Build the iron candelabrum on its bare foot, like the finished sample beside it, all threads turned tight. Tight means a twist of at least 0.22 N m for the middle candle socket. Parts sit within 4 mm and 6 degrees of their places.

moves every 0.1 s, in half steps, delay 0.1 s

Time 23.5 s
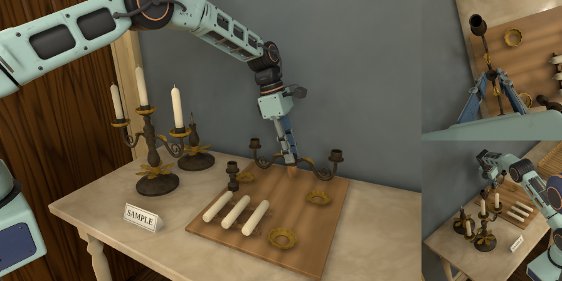C523 R553591431525596484448500415027e472493391

R494414501
R483400502500502500500
R461402504
R437410507500502500500
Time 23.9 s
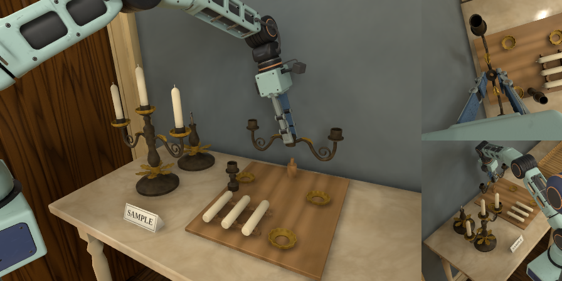C523 R551573431525596484447500415027e469485389

R418424507
R410430508500502500500
R407438508
R406444513499502502500
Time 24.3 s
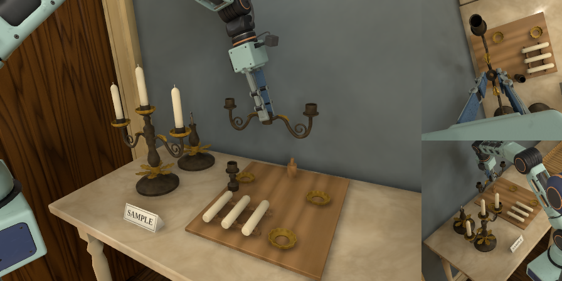C523 R533558433525596485446501416027e457467386

R407450521499502502500
R405454530499502502500
R403460541
R407466552500502500500
